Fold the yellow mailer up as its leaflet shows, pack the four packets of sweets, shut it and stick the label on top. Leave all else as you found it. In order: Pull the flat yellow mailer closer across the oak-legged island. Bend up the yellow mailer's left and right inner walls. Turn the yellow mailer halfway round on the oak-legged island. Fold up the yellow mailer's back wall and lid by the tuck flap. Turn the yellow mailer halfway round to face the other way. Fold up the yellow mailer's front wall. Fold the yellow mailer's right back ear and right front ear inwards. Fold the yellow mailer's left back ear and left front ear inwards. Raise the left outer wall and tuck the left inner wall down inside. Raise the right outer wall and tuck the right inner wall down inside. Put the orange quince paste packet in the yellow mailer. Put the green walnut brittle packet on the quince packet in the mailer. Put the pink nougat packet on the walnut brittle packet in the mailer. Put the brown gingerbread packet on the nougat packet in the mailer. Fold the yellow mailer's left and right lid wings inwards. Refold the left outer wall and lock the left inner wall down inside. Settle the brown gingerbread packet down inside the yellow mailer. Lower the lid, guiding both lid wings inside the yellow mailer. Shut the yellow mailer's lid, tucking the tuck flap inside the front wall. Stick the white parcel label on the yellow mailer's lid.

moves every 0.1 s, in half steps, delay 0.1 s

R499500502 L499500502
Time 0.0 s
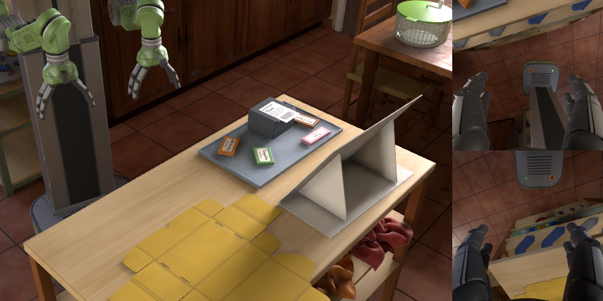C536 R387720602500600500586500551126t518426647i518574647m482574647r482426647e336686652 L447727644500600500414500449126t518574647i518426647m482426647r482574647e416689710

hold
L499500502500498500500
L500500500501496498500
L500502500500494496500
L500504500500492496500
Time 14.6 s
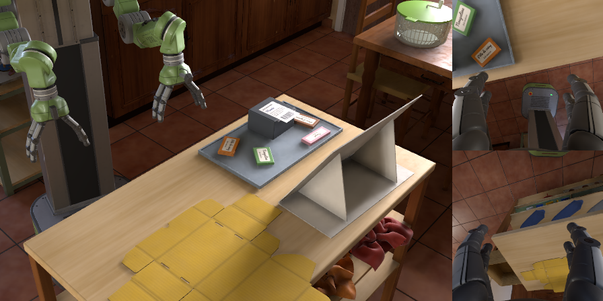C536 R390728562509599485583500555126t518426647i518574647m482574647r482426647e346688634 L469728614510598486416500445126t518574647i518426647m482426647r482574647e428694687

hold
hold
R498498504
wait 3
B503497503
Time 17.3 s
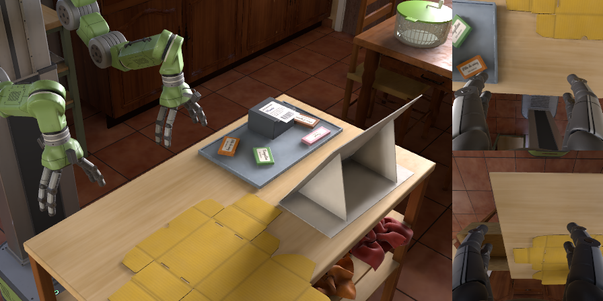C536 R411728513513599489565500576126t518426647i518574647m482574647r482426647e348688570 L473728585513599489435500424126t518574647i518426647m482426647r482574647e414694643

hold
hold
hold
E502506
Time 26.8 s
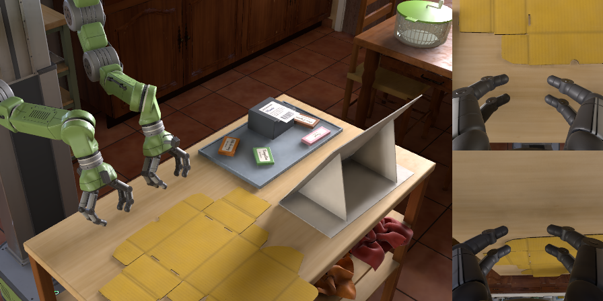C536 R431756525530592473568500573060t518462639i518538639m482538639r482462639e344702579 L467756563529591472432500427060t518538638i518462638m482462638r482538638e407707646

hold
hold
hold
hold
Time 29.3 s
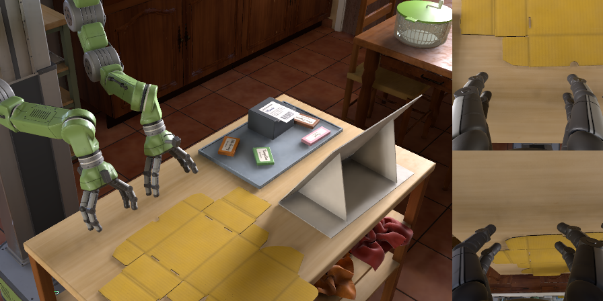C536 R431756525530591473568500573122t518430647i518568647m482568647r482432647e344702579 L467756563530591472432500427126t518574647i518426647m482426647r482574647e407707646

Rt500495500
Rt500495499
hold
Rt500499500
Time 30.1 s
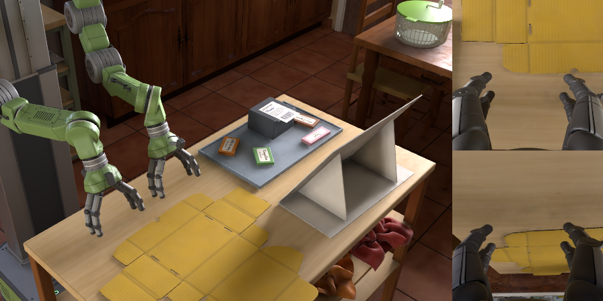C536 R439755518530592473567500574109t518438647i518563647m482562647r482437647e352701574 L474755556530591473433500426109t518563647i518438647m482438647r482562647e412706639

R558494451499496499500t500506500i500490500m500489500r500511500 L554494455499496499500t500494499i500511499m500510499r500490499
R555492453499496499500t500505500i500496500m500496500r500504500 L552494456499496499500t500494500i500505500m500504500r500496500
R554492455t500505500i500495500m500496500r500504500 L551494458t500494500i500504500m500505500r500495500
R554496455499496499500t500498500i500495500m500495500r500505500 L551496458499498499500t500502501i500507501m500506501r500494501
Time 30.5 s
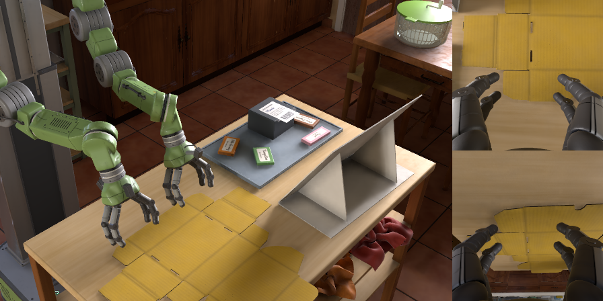C536 R450755508530592474566500576096t518444647i518556647m482556647r482444647e365696566 L485755548530591473435500424095t518556647i518445646m482444647r482556647e421701627

R554510455t500506501i500481500m500480500r500520500 L549510459t500493501i500520500m500520500r500480500
R548528457t500501500i500499500m500499500r500501500 L546526462500498500500t500499500i500500501m500501500r500499500
R535532470t500506500i500495500m500495500r500505500 L532532473t500494500i500503500m500504500r500496500
R515526486t500500499i500508499m500509499r500491499 L513526488499500499500t500501499i500490499m500491499r500509499
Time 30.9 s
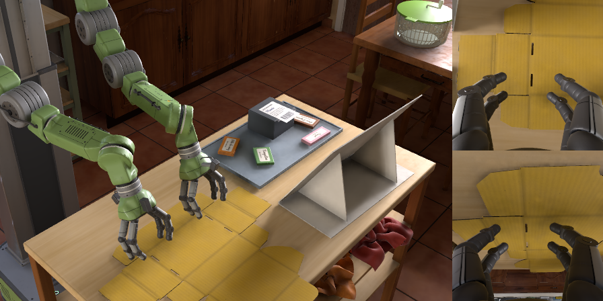C536 R460760499531592474565500576084t518447647i518548647m482547647r482453647e376691557 L495760539530592474436500423084t518553647i518453647m482453647r482547647e429696618

R500520500 L499520501i500494499
R494516505i500505500m500506500r500494500 L496514504
R494514505t500499500i500503500 L496514504m500496500r500503500
Ri500503500
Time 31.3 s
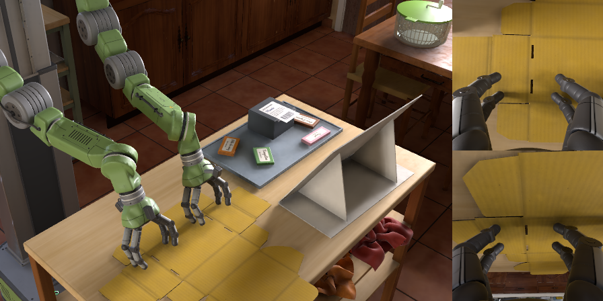C536 R461762499532591473565499576087t518447646i518551646m482553647r482447647e377691557 L495762539532591473435500424090t518553647i518447647m482449646r482551646e429697617

Ri500504500 L498514504m500496500
Lr500503500
Ri500504501
R496512507i500505501 L496514507m500495500
R490512510 L490514510m500495501r500504500
R480512519500500503500i500506500 L480514519m500494501
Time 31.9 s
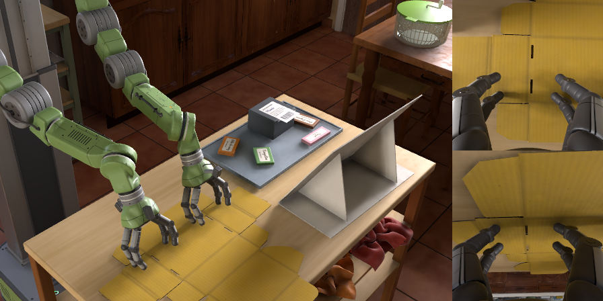C536 R461762499532591474565499576088t518447646i518551647m482553647r482447647e376692557 L495762539532591473435500424090t518553647i518447647m482449646r482551646e429697618

R467512532 L468514530501502501500
R456512538 L459514538
R454510541500502503500i500501500 L456512538
R454510538i500498501 L458512537500502503500m500501500r500500501
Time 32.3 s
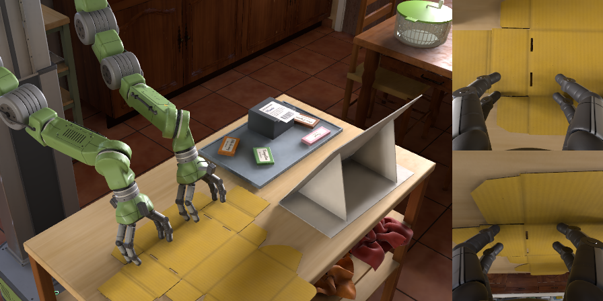C536 R453762506532591474565499576096t518447646i518558646m482553647r482447647e368697563 L488762545532591474435501424090t518553647i518447647m482442647r482555646e423701624

R458510534499502501500t501501501i500496501 L461512534m500503500r500499500
R457510533499502501500i500495501 L461512534500504503500m500504500
R457510536500502503500t501503500i500494501m500496500r500504500 L458512534m500505501r500498500
R457510536500502503500t500507500i500489501m500490500r500510500 L458512534m500506501r500497500
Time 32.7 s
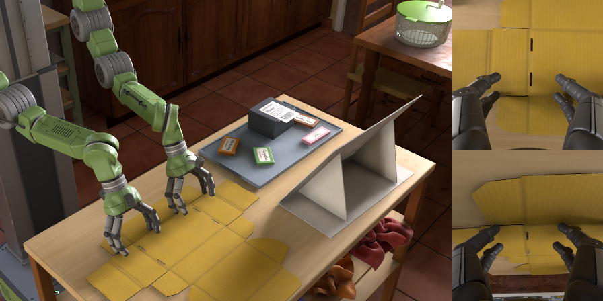C536 R445762512532591473566499575094t518447647i518557646m482553647r482447647e359700569 L480762551531591472434500425090t518553647i518447647m482443646r482555646e417705632

R457510536500502503500t500509500i500486501m500487500r500513500 L457512536501502501500m500506501e472520537
R457510536t500507500i500488501m500492500r500508500 L458512537501504501500m500507501e472520537
R455512534500502503500t500501500i500492500m500499500r500501500 L459512536r500498501
R461512529t500497500i500498500m500504500r500496500 L464512532m500506501
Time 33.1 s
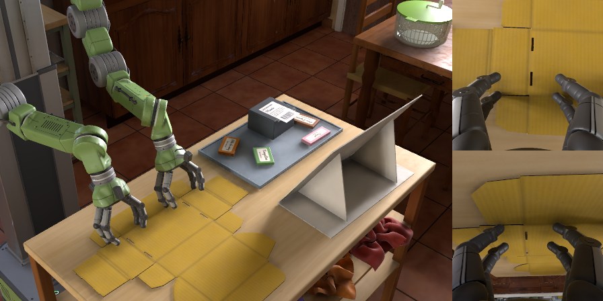C536 R437762519531591473567499574076t518455647i518546646m482542647r482458647e350702575 L473762557531591472434500425090t518553647i518447647m482446646r482554646e411708640

R473512520498502504500t500496500i500503500m500508500r500492500 L474512522501506501500r500497501
R486510511t501492500i500509501m500510500r500490500 L484512515
Ri500510501 Lr500497500
R497512503i500511501
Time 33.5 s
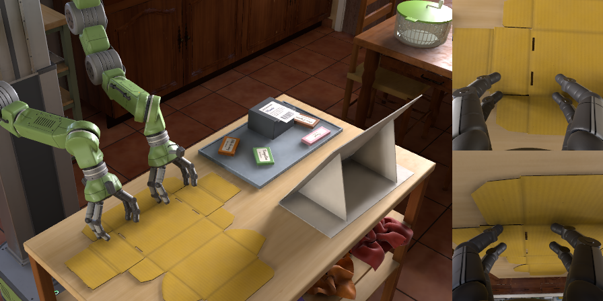C536 R434762522530591473568499573083t518448647i518547646m482552647r482448647e348703577 L470762560531591471433500426090t518553647i518447647m482447647r482554647e409708642

Ri500511501 Lr500497500
Ri500512500
R497498503i500513500 L496498507503504503500
R497472500500502503500i500514500 L500472508504504504500
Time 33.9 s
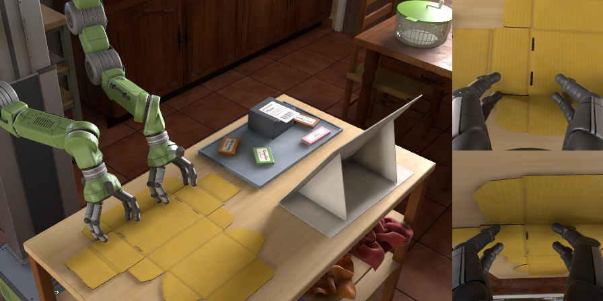C536 R433762522530592473568499574091t519446647i518554647m482553647r482447647e348703577 L470762560530591472433500426090t518553647i518447647m482447647r482553647e409708642

R496450484503502506500i500509499 L514450509504504507500
R491446464508500509500t500501500i500497500 L534448512507502510500m500498500r500501500
R486456450512498510500i500493500 L548458515509502516500
R485464443517498512500i500492500 L556464516511502517500m500497499
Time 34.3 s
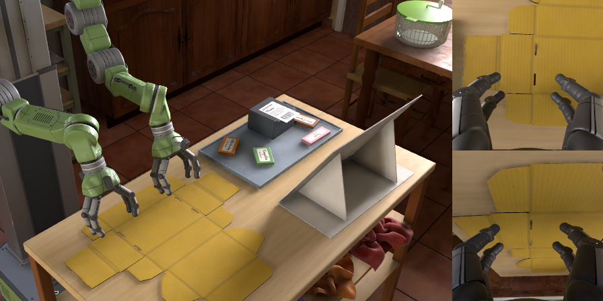C536 R432752515525594479568498574095t519447647i518558647m482553647r482447647e352698572 L476753563523594476432498427090t518553647i518447647m482449647r482552647e415704638

R489474456514500509500 L545472513510502513500
R494486479507500504500 L521486508r500501500
L501494504501500501500m500499500
hold
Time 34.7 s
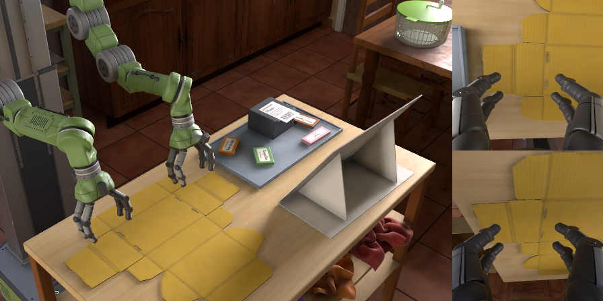C536 R430749509521597485567496574090t519447647i518553646m482553647r482447647e356695567 L482749564517597480431497428090t518553646i518447647m482448646r482552647e420700634

hold
L499500501
hold
R503502500
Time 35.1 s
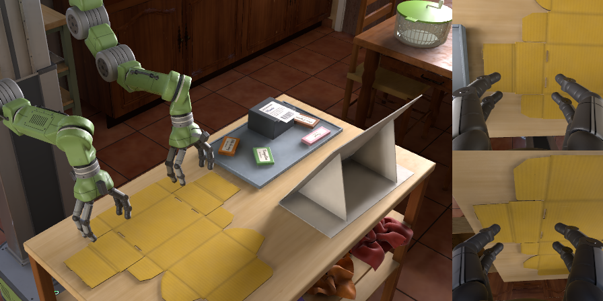C536 R430749509522596485567496574090t519447647i518553646m482553647r482447647e356695567 L481749564517596480431497428090t518553646i518447647m482447647r482553647e420700634

hold
hold
hold
Lt500501500i500499500m500499500r500502500
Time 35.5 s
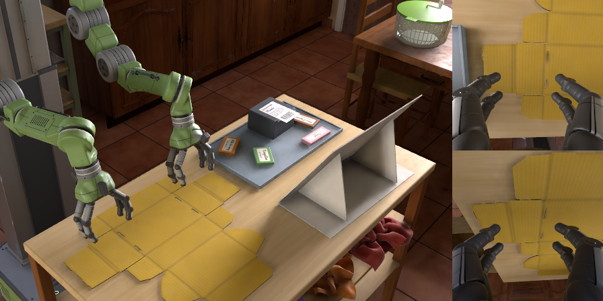C536 R430749509522596485567497574090t519447647i518553646m482553647r482447647e356695567 L482749564517597480431497428090t518553646i518447647m482447647r482553647e420700634

Lt500506501i500493501m500494501r500507500
Lt500512501i500486501m500486501r500514500
Lt500516501i500482500m500482500r500518500
Lt500515499i500486499m500486499r500515499
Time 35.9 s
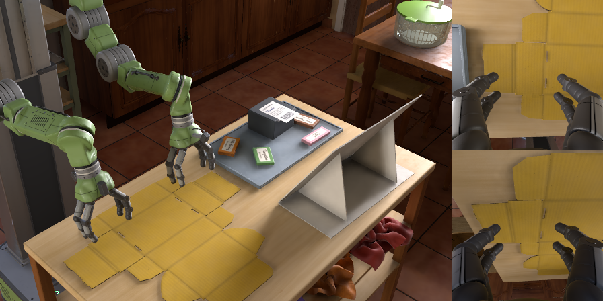C536 R430749509522596485567497574090t519447647i518553646m482553647r482447647e356695567 L482749564517597480431497428116t518565648i518434647m482433647r482566647e420700634

Lt500508499
Lt500503499
Lt500501500
hold
